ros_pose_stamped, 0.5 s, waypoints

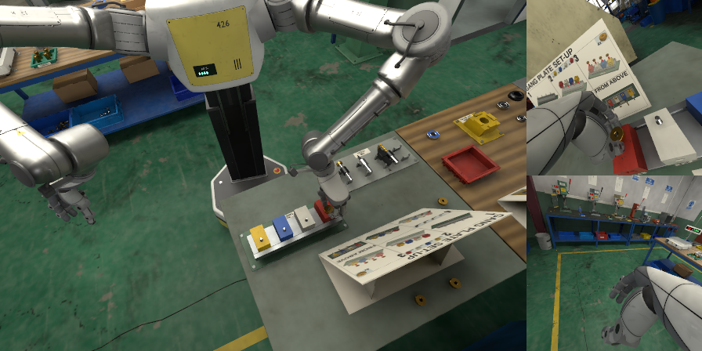R 540 -401 337, 35 -12 -93, -49 -87 -7, 51, tips 13 17 134, 26 84 135, 7 84 136, -11 43 71. L 553 257 103, -1 1 -100, -91 -42 0, 20, tips 16 -32 134, 26 -69 135, 6 -67 135, -11 -47 60. Base. Camera 886 42 880, -55 3 -84, 19 98 -9
right_pose: {position: {x: 0.5403, y: -0.4010, z: 0.3374}, orientation: {x: 0.949, y: -0.253, z: 0.190, w: 0.015}}
right_gripper: {position: 0.0507}
right_thumb: {thumb_x: 0.0131, thumb_y: 0.0173, thumb_z: 0.1337}
right_index: {index_x: 0.0260, index_y: 0.0841, index_z: 0.1355}
right_middle: {middle_x: 0.0068, middle_y: 0.0842, middle_z: 0.1355}
right_ring: {ring_x: -0.0109, ring_y: 0.0433, ring_z: 0.0713}
left_pose: {position: {x: 0.5534, y: 0.2567, z: 0.1029}, orientation: {x: -0.843, y: 0.538, z: 0.005, w: 0.003}}
left_gripper: {position: 0.0197}
left_thumb: {thumb_x: 0.0156, thumb_y: -0.0322, thumb_z: 0.1338}
left_index: {index_x: 0.0257, index_y: -0.0693, index_z: 0.1355}
left_middle: {middle_x: 0.0061, middle_y: -0.0669, middle_z: 0.1346}
left_ring: {ring_x: -0.0107, ring_y: -0.0468, ring_z: 0.0605}
base: {forward: 0.0000, left: 0.0000, turn_left: 0.000}

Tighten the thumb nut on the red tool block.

right_pose: {position: {x: 0.5408, y: -0.4007, z: 0.3375}, orientation: {x: 0.949, y: -0.253, z: 0.190, w: 0.016}}
right_gripper: {position: 0.0504}
right_thumb: {thumb_x: 0.0129, thumb_y: 0.0176, thumb_z: 0.1337}
right_index: {index_x: 0.0260, index_y: 0.0848, index_z: 0.1355}
right_middle: {middle_x: 0.0071, middle_y: 0.0845, middle_z: 0.1356}
right_ring: {ring_x: -0.0109, ring_y: 0.0437, ring_z: 0.0705}
left_pose: {position: {x: 0.5540, y: 0.2572, z: 0.1031}, orientation: {x: -0.821, y: 0.572, z: 0.004, w: 0.001}}
left_gripper: {position: 0.0033}
left_thumb: {thumb_x: 0.0176, thumb_y: -0.0663, thumb_z: 0.1198}
left_index: {index_x: 0.0227, index_y: -0.0503, index_z: 0.1285}
left_middle: {middle_x: 0.0065, middle_y: -0.0539, middle_z: 0.1292}
left_ring: {ring_x: -0.0107, ring_y: -0.0469, ring_z: 0.0604}
base: {forward: 0.0001, left: 0.0000, turn_left: 0.000}
